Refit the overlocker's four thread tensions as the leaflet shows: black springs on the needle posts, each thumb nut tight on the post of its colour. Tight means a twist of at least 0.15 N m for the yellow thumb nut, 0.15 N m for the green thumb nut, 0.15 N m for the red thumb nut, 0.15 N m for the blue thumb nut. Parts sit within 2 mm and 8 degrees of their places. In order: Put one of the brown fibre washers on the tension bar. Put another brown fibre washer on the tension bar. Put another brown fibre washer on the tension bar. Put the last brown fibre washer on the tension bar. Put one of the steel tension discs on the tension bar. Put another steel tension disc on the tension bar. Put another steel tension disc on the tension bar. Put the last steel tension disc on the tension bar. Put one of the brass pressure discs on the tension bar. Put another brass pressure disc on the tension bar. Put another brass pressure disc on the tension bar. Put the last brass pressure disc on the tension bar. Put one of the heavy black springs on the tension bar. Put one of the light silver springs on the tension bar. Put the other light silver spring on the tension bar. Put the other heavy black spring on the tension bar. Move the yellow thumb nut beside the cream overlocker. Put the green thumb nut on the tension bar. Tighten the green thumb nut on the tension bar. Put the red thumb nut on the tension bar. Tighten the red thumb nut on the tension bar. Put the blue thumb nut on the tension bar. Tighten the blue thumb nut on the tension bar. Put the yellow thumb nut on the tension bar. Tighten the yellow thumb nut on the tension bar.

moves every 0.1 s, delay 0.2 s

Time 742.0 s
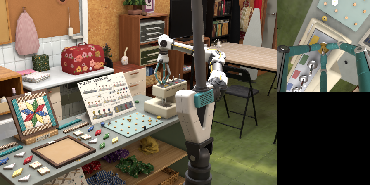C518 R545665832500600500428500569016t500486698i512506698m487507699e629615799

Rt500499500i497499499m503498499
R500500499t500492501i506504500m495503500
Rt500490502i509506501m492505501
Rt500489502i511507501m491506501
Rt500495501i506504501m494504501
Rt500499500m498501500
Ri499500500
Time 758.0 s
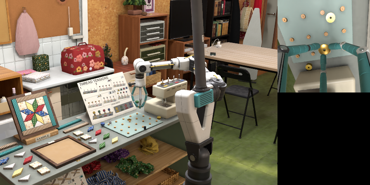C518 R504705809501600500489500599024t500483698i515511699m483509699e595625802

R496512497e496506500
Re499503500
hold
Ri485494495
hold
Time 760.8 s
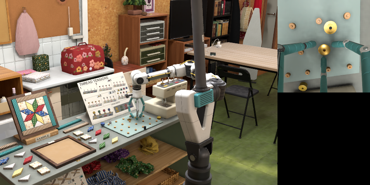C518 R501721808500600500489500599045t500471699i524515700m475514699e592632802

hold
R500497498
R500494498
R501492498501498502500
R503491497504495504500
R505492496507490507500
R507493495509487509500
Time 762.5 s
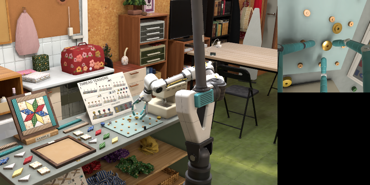C518 R505717806470591527453461579047t500470699i526515700m474515699e617635803

R508500493517485506500
R508499493518486506500e524511497
R507500494515489505500
hold
hold
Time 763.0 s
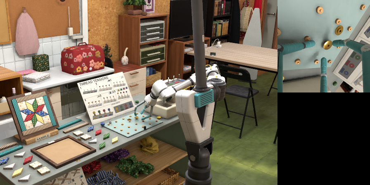C518 R507717805456581538444442559047t500470699i526515700m474515699e624639802

R500499498501499500500
hold
hold
Rt500503501
Rt500502501
Rt500502501
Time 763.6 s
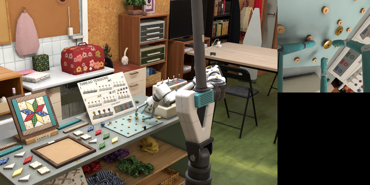C518 R508717805452577542442436551047t500470699i526515700m474515699e627640802

hold
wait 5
Rt500507499
Rt500509498
Rt500508498
Rt500508498
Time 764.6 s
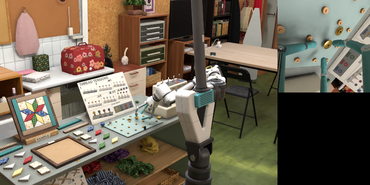C518 R508717804452577542442436551041t500479699i526515700m474515699e627640802

Rt500508498
Rt500508497
Rt500508498
Rt500506498
Rt500505499
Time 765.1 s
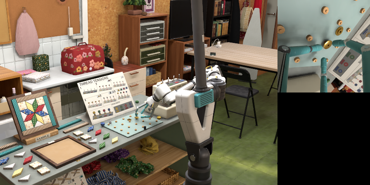C518 R508717804452577542442436551033t500491696i526515700m474515699e627640802

Rt500506499
Rt500505499
Rt500505499
Rt500505499
Rt500505499
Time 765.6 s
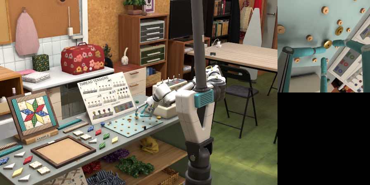C518 R508717805452577542442436551028t500499694i526515700m474515699e627640802

R498501500t500509497
R495505502t500509497
R491508504t500509497
R489510506
R489511506
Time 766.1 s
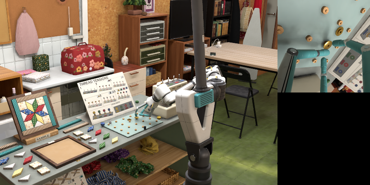C518 R507718805452577542442436551035t500512690i526515700m474515699e626641802

R491511505
R493510505
R494508504
R495506503
R496505502
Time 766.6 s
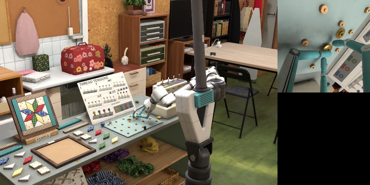C518 R503723808452577542442436551037t500515689i526515700m474515699e622643803

R498504501t500499501
Rt500497502
Rt500494504
Rt500490506
Rt500488506
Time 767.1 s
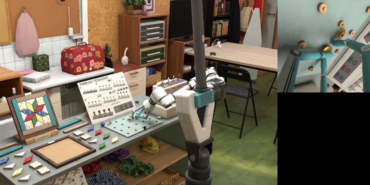C518 R502724809452577542442436550039t500518688i526515700m474515699e621644803

R500502499t500487507
Rt500487506
hold
R501503499
hold
hold
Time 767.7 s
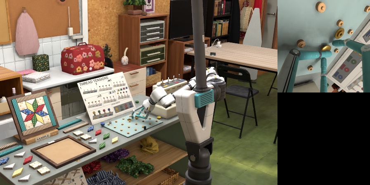C518 R502723809451576543443435550037t500515690i526515700m474515699e621644803

Rt500495503i493496501m507496501
hold
Ri493496501m507496501
Ri491495499m509495499
Rt500493504i490495499m508496499
Rt500492504i489494497
Rt500491504m505497499
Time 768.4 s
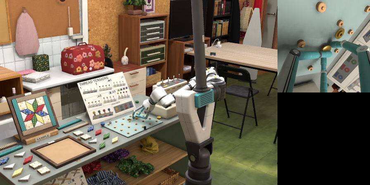C518 R502724809451576542442436550026t500516689i519511701m483510700e621644803

Rm508496498
Rt500490505m510495498
Rm512496497
Rt500490506m513497496
hold
hold
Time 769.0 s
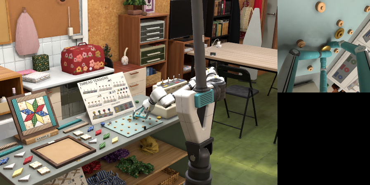C518 R502723809451576542442435550020t500515689i517508701m487506701e621644803

R501499498t500500501m502500498
R501494498m503501497
R501485498t500499500
R501476499501499500500t500497500m507501497e506487500
R502472499503496498500t500496501m510500498
R501475499506492497500t500495502m511500499
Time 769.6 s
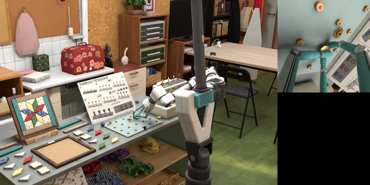C518 R502720809452577542442436550019t500516689i514506700m486507699e622642803

R501483498505493497500
hold
hold
hold
hold
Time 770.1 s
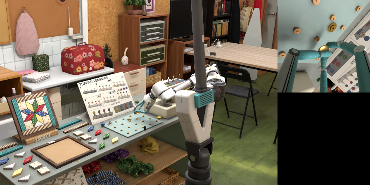C518 R502714809451576543437435543017t500515689i515505700m488507700e623638803

R498503499
R497509499
R495516499
R495519499
R496517499
R498514498
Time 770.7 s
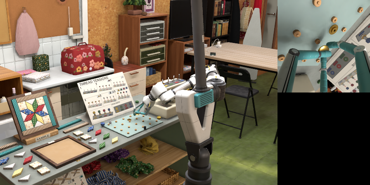C518 R501718809451576543437435543017t500515689i515505700m488507700e621640803

R499510499501500500500
R500507499
hold
hold
hold
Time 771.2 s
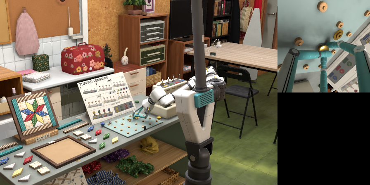C518 R500723809451576543437435542017t500515689i515505700m488507700e620643803

Rt500500501i507504500m493504500
Rt500501502i506503499m494503499
Ri505503498m495503498
Ri507505499m493503499
Rt500500499i508507501m491505501
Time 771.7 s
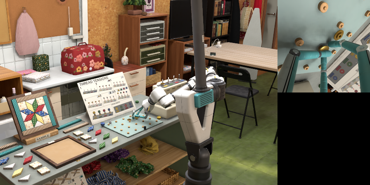C518 R500723809451576543437435542025t500515690i520508699m483510700e620643803

Rm492505501
Ri503503501
Ri500501500
hold
Ri500501500
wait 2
R503500497501499503500
R505501496502497507500
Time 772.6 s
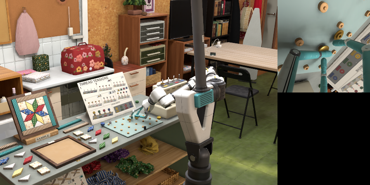C518 R500723809451576543437435542039t500515690i527515699m473516700e620643803

R509502494502496510500
R510502494503496511500e530511494
R509501494503496510500t500499500
R506501495502496509500
R504501496
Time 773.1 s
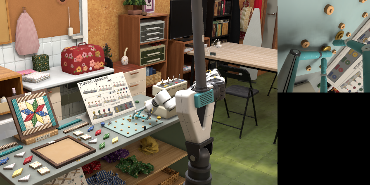C518 R502723808442569543442428538039t500516689i527515699m473516700e627647802

hold
Rt500499501
hold
Rt500498502
hold
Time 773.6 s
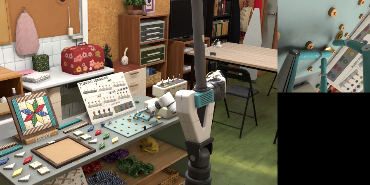C518 R503724807436565542446424536039t500515689i527515699m473516700e632649800

Rt500499501i493496501m507496501
Rt500499500
Ri493496501m507496501
Ri492495499m509495499
Rt500498500i491495499m510494498
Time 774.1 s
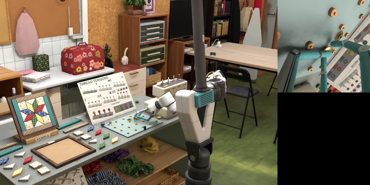C518 R503724807436565542446424536030t500515690i521512700m479512701e632649800

Ri490495499m510494498
Rm508497498
Rt500496502i492499498m504502499
Rt500496503i493499498m503503500
Rt500496504
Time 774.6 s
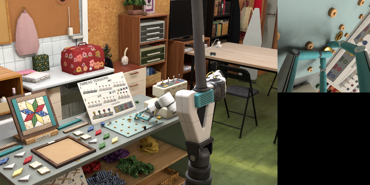C518 R503724807436565542446424536022t500516688i517508701m484507700e632649800

hold
hold
hold
Rt500498500i508505500m492505500
Rt500497500i507504499m493504499
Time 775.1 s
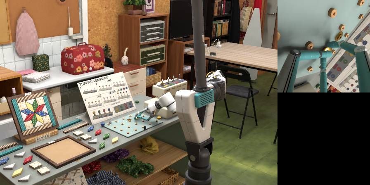C518 R503724807436565542446424536023t500516689i517507701m483509701e632649800

Rt500496500i507504499
Rt500497501i507504500m492504500
Rt500497502i504502501m496502501
Rt500498503i502501501
Rt500499503
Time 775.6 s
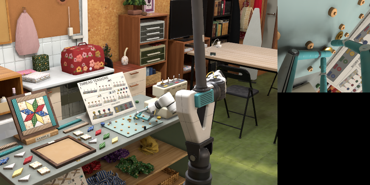C518 R503724807436565542446424536036t500514689i526513700m473514701e632649800

Rt500500503
Rt500500502m501500500
Rt500499500
Rt500497499
Rt500495499
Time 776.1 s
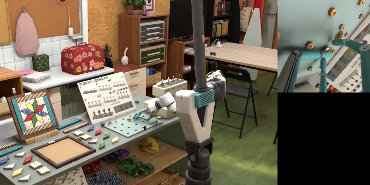C518 R503724807436565542446424536039t500516691i527513701m473515701e632648800

Rt500495499
hold
R500498499t500498501
Rt500500503
R499497499t500505501
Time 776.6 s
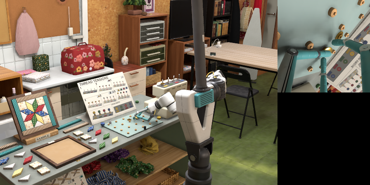C518 R503724807436565542446424536036t500513688i527513701m473515701e632649800

Rt500505501
R499498499t500504501
Rt500499500i500501499m500500499
Rt500497500
Ri500502499m500501499
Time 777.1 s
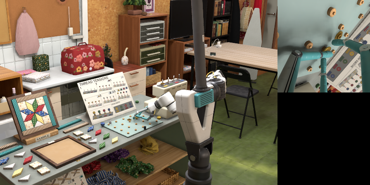C518 R503723807436565542446424536039t500518690i527513701m473515701e632648800

Ri490496499m510495499
Ri492496500m508496500
Ri492496500m508496500
Ri492496500m508496500
Ri492496500m509495500
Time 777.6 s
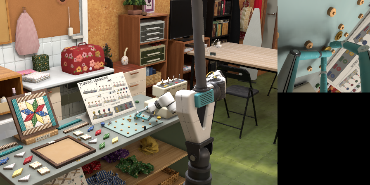C518 R503723807436565542446424536028t500515690i519511700m480511700e632648800

Ri492496500m509495499
Ri490495498
Ri487494496
Ri486495496
Ri486496496
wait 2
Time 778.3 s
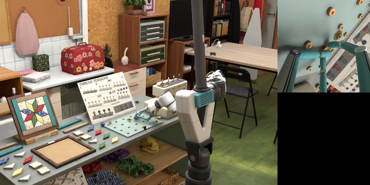C518 R503723807436565542446424536024t500515690i517508701m481509702e632648800

R500496499
R500491499
R500482499
R500475499501500500500
R501473499505497498500
R501476500508494496500
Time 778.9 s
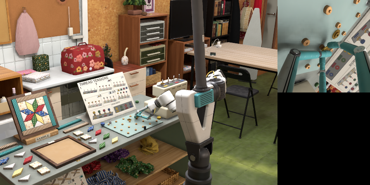C518 R503719807436565542446424536023t500515690i515507701m479508702e633647800

R501484499508494496500
R501491499505496497500
hold
hold
hold
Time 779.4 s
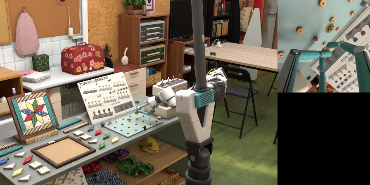C518 R503713807436564543441424526023t500515690i515507701m479508702e634644800

R500495499
R500491499501500500500
R500488499504497498500
R500488499508493495500e502491500
R501491499513489492500e500491500
R501494499516487491500e501490501
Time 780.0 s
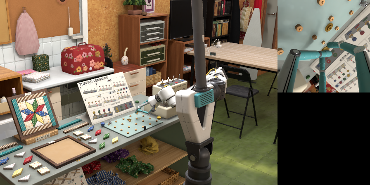C518 R504711807436564543440424525023t500515690i515507701m479508702e634643800

R502495499517485490500
R502496499518485490500
R502496499518485489500
R503497499518486489500
R503498499518486489500e504502499
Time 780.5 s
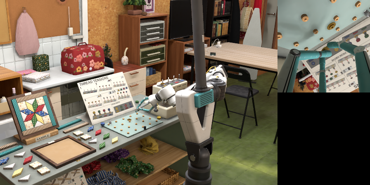C518 R504708808436562545428431494023t500515690i515507701m479508702e634639800

R503498500518486489500
R504498500518486489500
R503498500518486489500
R503499500518486489500e505506498
R503499500518486489500
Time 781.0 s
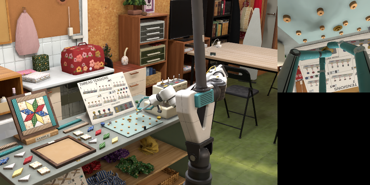C518 R505708808436561548423446466023t500515690i515507701m479508702e634639800

R504499500517486488500
R504498500518486488500
R503499499518486488500e506503499
R503499500518486488500
R503500500518487488500
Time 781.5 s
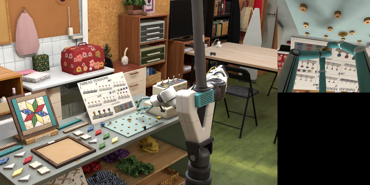C518 R507708809436559550426470440023t500515690i515507701m479508702e635640800

R503499500518487488500
R503500499518487488500e505508498
R503501500518487488500
R504501500518487488500
R503501500518487488500
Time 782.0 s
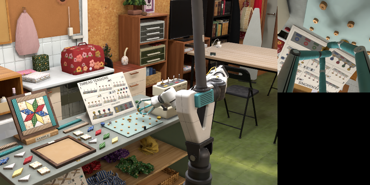C518 R508708809436557552437500422023t500515690i515507701m479508702e636641800

R503501499518487488500e504506498
R502501500518487488500
R503502500517487487500
R502501500518488487500
R502502499518488487500e502505499
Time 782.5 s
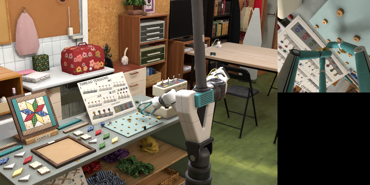C518 R509709810436554555457534416023t500515690i515507701m479508702e637643799

R501502498518488487500
R502503499518488487500
R502501499518488487500
R502502499518488487500e503506499
R502502499517488486500
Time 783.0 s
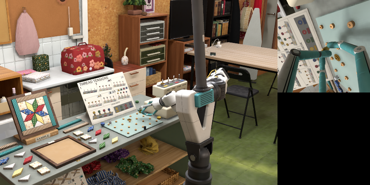C518 R510710810436552557478558421023t500515690i515507701m479508702e636644799

R501503499518488486500
R501502499518488486500e500504499
R501502499518488486500e502507498
R501503499518489486500
R501503499518489487500
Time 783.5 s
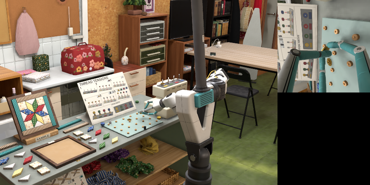C518 R511712811436550559506579439023t500515690i515507701m479508702e636646799

R500503499517489487500
R501507499515490488500e501506499
R502511499512492490500e503511498
R502515499508495494500
R501515499
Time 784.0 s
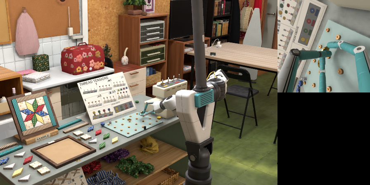C518 R511713811436548560528587460023t500515690i515507701m479508702e635647800

R501512499
R500509498
hold
R500502499
hold
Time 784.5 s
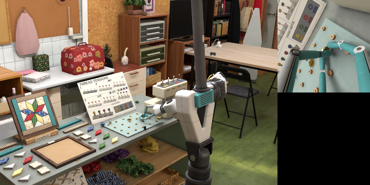C518 R512719811436547561534588468023t500515690i515507701m479508702e635652799

hold
hold
Ri508504500m492504500
Ri506504499m492505500
Rm492505500
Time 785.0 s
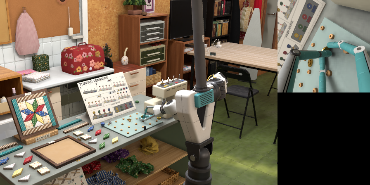C518 R512720811436547561534588468024t500515690i515507701m479508702e635652799

Ri507505500m496504500
Ri507505500m500502499
Ri505504500m502502498
Rm502501498
hold
